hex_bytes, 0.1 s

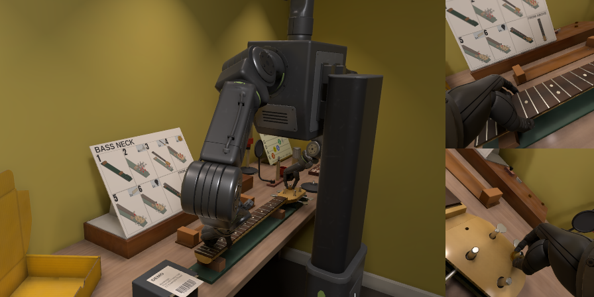R 305 517 1436, -1 100 0, -88 -1 48, 4, tips 8 26 103, 14 49 106, 5 38 53, -8 36 47, -18 35 43. L 6 520 941, 24 90 37, 84 0 -55, 34, tips 13 -8 104, 13 -71 106, 5 -38 53, -8 -36 47, -18 -35 43. Base. Camera 525, 1 24 97, 100 -3 0

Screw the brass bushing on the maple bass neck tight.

8008008008097F0863FFF800800800800800800800800800800800800800800800800800800800800800C25800800800800800800800800800800800800800800800800800800
